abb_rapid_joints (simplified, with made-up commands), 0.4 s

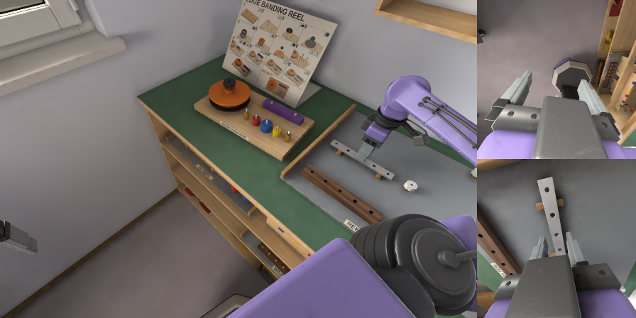R joints 103 119 78 110 -59 -112 14, 287 -592 855, 0 0 -100, 24 -97 0, 39. L joints 165 -12 -11 120 35 -57 -5, 428 276 950, 0 0 -100, 0 -100 0, 94. Torso joints 674. Base. Head -31 52. Camera 114 -39 1382, 52 -32 -79, -52 -85 0
T_ROB_R: MoveAbsJ [102.8,118.8,78.2,109.8,-59.3,-111.9,14.4], v10, fine, tool0;
T_ROB_R: g_MoveTo 39.0;
T_ROB_L: MoveAbsJ [165.2,-12.4,-10.9,119.9,34.8,-57.4,-5.5], v10, fine, tool0;
T_ROB_L: g_MoveTo 94.0;
Set_torso [673.5];
Set_base [0.0,0.0,0.0];
Set_head [-31.3,52.2];

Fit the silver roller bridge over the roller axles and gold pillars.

T_ROB_R: MoveAbsJ [103.4,118.7,74.2,109.4,-63.1,-107.2,12.0], v50, fine, tool0;
Set_head [-31.5,52.2];
